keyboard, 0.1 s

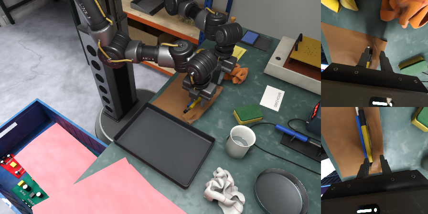R 145 672 549, 9 98 15, 82 1 -57, 31. L 232 678 674, -3 100 -4, 82 0 -57, 31. Base. Camera 741, 0 79 61, 100 0 0

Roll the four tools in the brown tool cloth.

L> d2 f3 w1
